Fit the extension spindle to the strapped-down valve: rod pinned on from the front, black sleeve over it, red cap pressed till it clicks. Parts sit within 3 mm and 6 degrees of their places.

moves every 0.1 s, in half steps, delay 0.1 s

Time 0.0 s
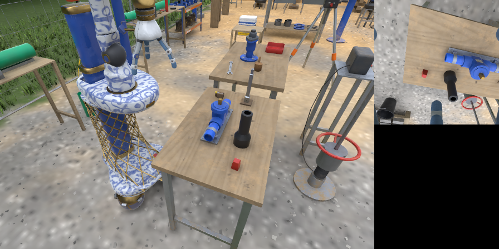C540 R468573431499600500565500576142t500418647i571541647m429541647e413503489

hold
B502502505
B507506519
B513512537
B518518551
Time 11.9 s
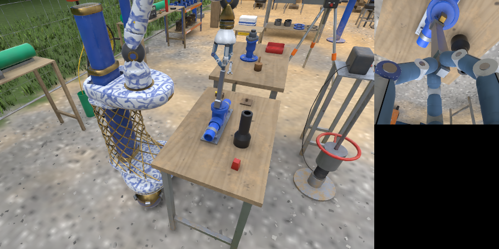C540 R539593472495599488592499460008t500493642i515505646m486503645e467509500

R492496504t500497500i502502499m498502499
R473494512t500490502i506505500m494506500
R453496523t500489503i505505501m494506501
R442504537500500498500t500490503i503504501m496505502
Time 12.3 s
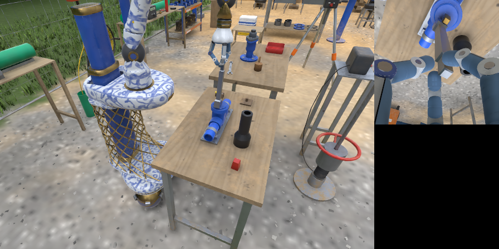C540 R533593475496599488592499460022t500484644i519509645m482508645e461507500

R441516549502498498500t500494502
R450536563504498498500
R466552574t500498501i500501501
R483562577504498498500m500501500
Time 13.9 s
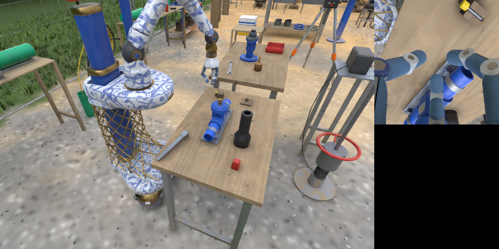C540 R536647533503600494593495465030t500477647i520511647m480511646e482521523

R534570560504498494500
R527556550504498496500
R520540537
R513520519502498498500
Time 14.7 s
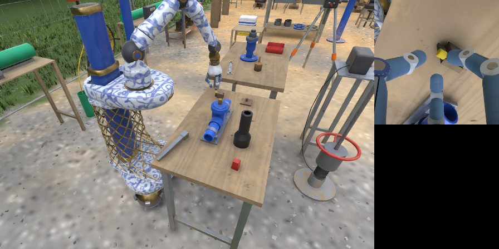C540 R543662546506600497594493466030t500477647i520511647m480511646e493535533

hold
R502512496t500505500i495497500m504498500
R504528494500498500500
R504536496t500505500i495497500m504498500
R502540498t500505500i495497500m504497500
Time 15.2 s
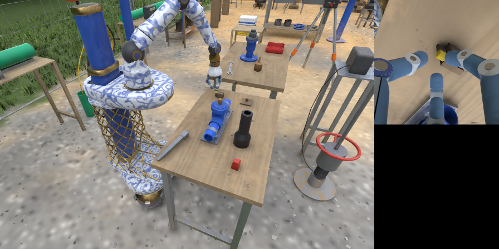C540 R544666546506600497594493467022t500481647i516509647m483510647e496539533

R502532500t500505500i495497500m504497500
R500520500t500505500i495497500m504497500
R498510498t500505500i499500499m500501500
Rt500505500i499500499
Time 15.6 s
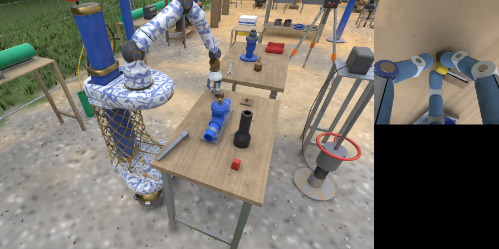C540 R544672546506600497594493467013t500487647i513507648m486507647e498542534

Rt500505500
Rt500505500
Rt500502500i497499499m501500500
Rt500502498i493497497m505498498
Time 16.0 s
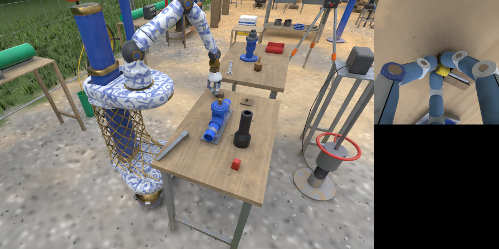C540 R544673546506600497594493467009t500493647i513507647m486508646e498543534

Rt500504497i490495495m509496496
Ri491496496m507497497
R500494500t500501499i493497497m505498498
R500472498
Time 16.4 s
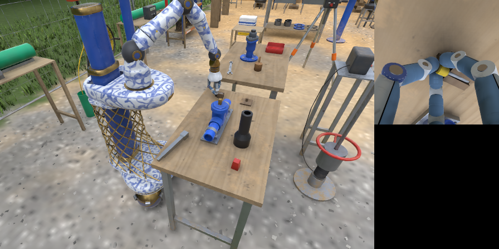C540 R544673546506600497594493467006t500495645i512506647m487506646e498543534

R498444494i493498497
R489426475500500498500
R483418453t500502499
R476422432
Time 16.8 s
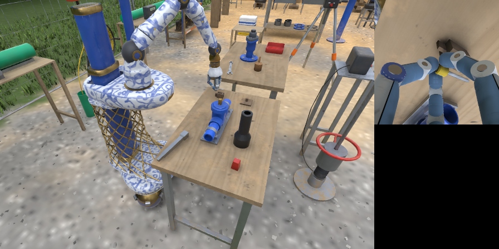C540 R543660542508600498594492467006t500494645i512505647m487506646e491530528

R473434418498500500500t500503499i492498496m506498497
R469444410i491497496m507498497
R466454406498502500500t500503498
R466464402
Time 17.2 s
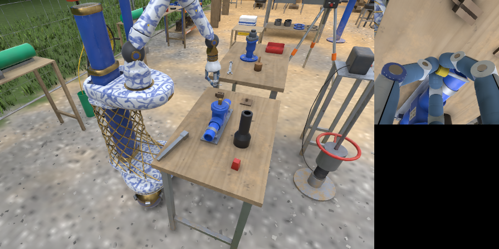C540 R538647526509600498594491467006t500495645i512505646m487506646e483520519

R466474400498502500500m508497496
R466482396
R466488396498500500500
R464498396498500498500i491497496m507498497
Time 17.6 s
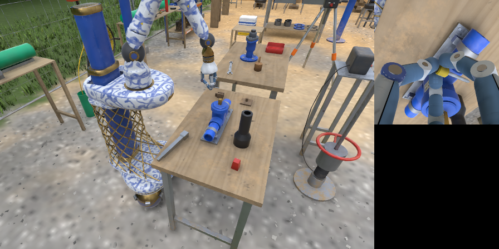C540 R529640501509600497594490466005t500495645i512505646m487506646e474512504

R466506400498502498500
R473508418t500501500i494498497m505499498
R482510441
R490506469
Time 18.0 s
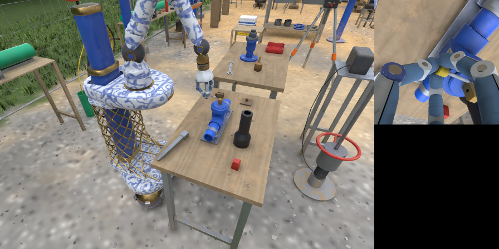C540 R522641482511599497593489466006t500494645i512505646m487506646e473512494

hold
hold
R500500500
hold
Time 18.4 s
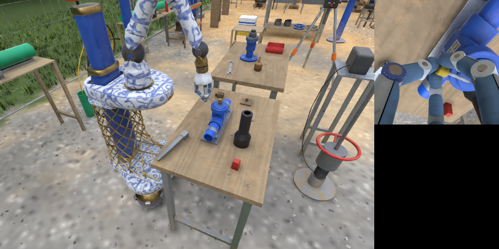C540 R521642479511599496593489466006t500494645i512505646m487506646e473512494

R506500500500504504500
R512502501502508506500
R514504501504508506500
R510502499504508506500
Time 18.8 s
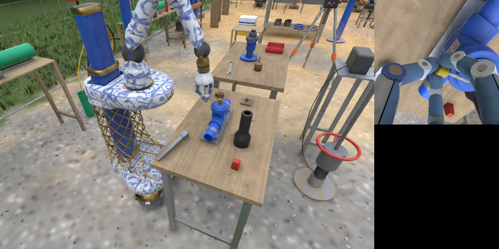C540 R523642479507600497592492462006t500494645i512505646m487506646e476513494

R508500498
R508500498
R506500498i494499497
R506500496
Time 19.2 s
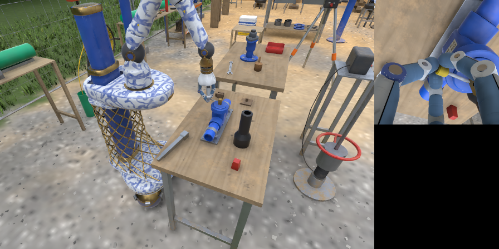C540 R525643479505600498591495459006t500494645i512505646m487506646e477514494

R506500496
R508500496
hold
hold
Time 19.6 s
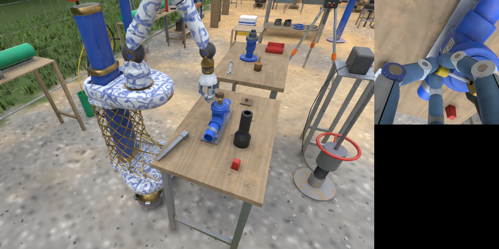C540 R526643478505600498591495459006t500494645i512505646m487506646e478514494

hold
R508498496
R516500493498500496500m506500498
R516500493495500486500
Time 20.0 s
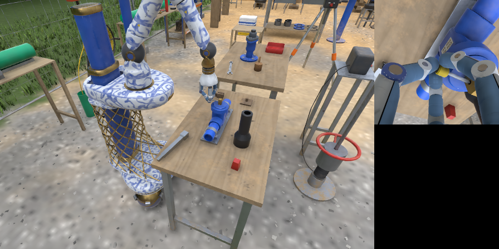C540 R528643478505600498591494460006t500495645i512505646m487506646e479515493

R512500493489500477500t500501500
R510500493488500473500m506499498
R512502493488500473500
R512500495491502481500m506498497
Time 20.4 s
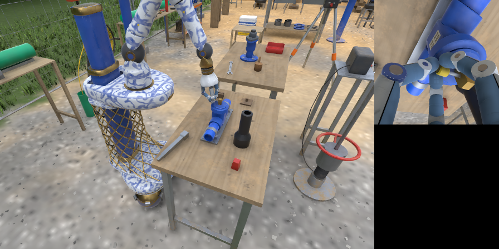C540 R531643476522597490589476461006t500495645i512505646m487507646e477513496

R510500497495500490500
R506500496
hold
hold
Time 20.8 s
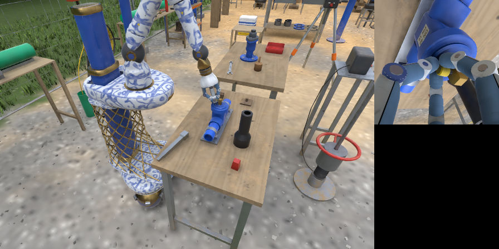C540 R533643475529595487587468462006t500495645i512505646m487507646e477514496

hold
R502500500i497499499m503499499
R504500498t500499500i500499500m501500500
Ri501501500m499501500
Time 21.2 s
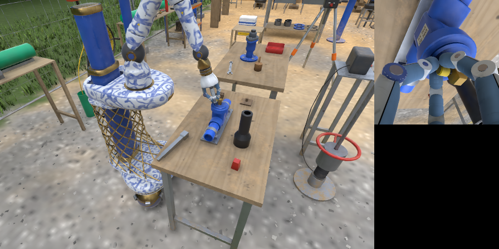C540 R534643475529595487587468462007t500494646i513505647m487507646e477514496

R500498500t500498500i501501500m499501500
R498498502t500497500i502502500m498501500
R494496502t500497500i502502500m497502500
R492484504t500490501i505504500m494504500
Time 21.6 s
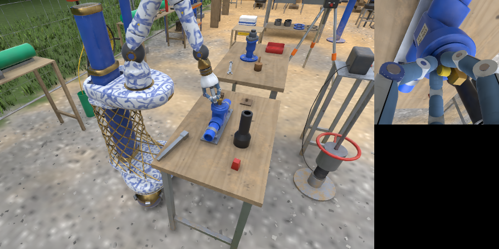C540 R533643475529595487587468462012t500491646i515507647m485508646e477513497

R490474505t500490501i503503500m496503500
R490474505502500506500i501502500m499501500
R490474503505500512500t500496500m501500500
R490468503509500517500m502499500
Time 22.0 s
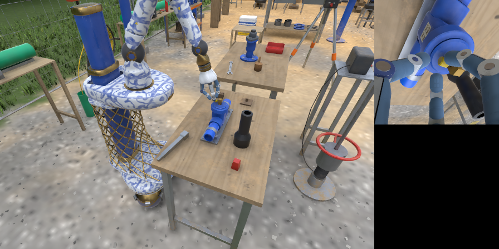C540 R531638476526596488588471461023t500482646i517510647m481510646e473511498

R488464505509500519500t500499500
R488468507507500516500
R492476506505500514500
R496488502
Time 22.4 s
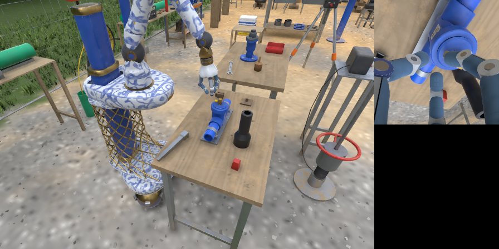C540 R528630478513599494590486460023t500481646i517510647m483510646e467509497

R500498500502500502500
R500500500
hold
R496498496t500497500i503502500m497502500
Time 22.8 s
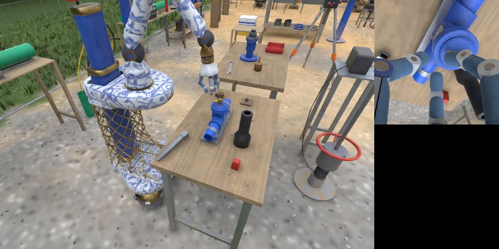C540 R528630478512599495591487460023t500481646i517510647m483510646e467509497

R481494483t500491500i508504500m492505500
R464488464500500502500t500486500i512507500m488507500
R456482439502502504500t500483500i515509500m485509500
R459478419502502504500t500486500i513508500m487508500
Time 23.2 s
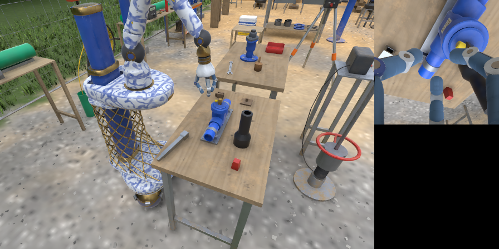C540 R521628470511599496591488459049t500467647i528516647m472516646e463507494

R481478409502500506500
R510478406502500506500
R539482412502500506500e550522475
R559486421
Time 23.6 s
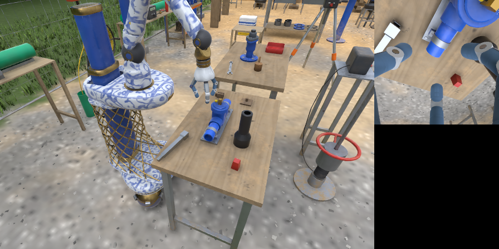C540 R521623452507600498591492459067t500459646i536521647m464521646e464508489

R576494434500500504500
R585500445500500504500
R593506459500500504500
R596512470502500502500
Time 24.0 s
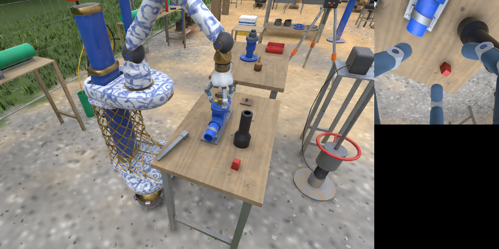C540 R541622437503600499591497459067t500458646i536521647m464521646e483520481

R597518480502500502500
R593522488500500502500
R576522497500500500500
R554520499500500500500
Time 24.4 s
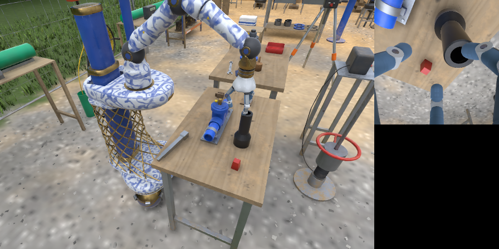C540 R561627434500600500591500459067t500458646i536521647m464521646e498535476

R528510500
hold
R500500502
hold
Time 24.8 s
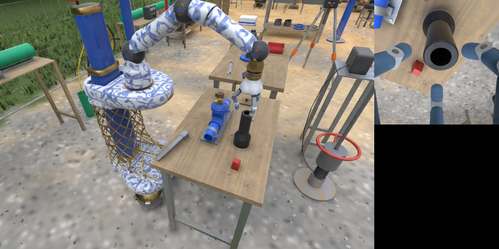C540 R564628434500600500591500459067t500458646i536521647m464521646e500538475

R502502500t500503500i498498500m502499500
R504516500t500505500i496497500m504497500
R504536500
R504550500t500505500i496498500m504497500
